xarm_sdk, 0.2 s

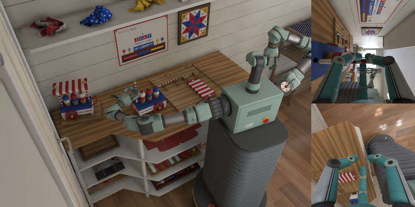R 305 -334 278, 0 0 -100, -79 62 0, 28, tips 0 -22 147, 19 11 147, -19 11 146. L 487 531 215, 61 -79 0, 40 30 87, 13, tips 0 13 146, 11 -5 145, -15 -9 146. Base. Camera -891 834 1395, 70 -22 -68, -34 -94 -4
right.set_servo_cartesian([304.6, -333.5, 278.4, -180.0, -0.2, -128.0])
right.set_gripper_position(169)
right.move_thumb(0.0, -22.0, 146.7)
right.move_index(19.5, 10.8, 146.8)
right.move_middle(-19.4, 10.7, 146.2)
left.set_servo_cartesian([486.8, 530.5, 215.3, 90.0, 30.0, 37.6])
left.set_gripper_position(77)
left.move_thumb(0.0, 13.3, 145.5)
left.move_index(11.4, -5.3, 144.6)
left.move_middle(-14.9, -9.1, 146.4)
base.move(0.0, 0.0, 0.0)

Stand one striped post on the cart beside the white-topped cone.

right.set_gripper_position(172)
right.move_thumb(0.0, -21.5, 146.7)
right.move_index(19.5, 10.9, 146.8)
right.move_middle(-18.6, 11.1, 147.1)
left.set_servo_cartesian([487.6, 530.0, 210.2, 89.3, 30.5, 37.2])
left.set_gripper_position(1)
left.move_thumb(0.0, 11.8, 144.6)
left.move_index(10.3, -6.7, 144.5)
left.move_middle(-11.1, -5.9, 144.5)
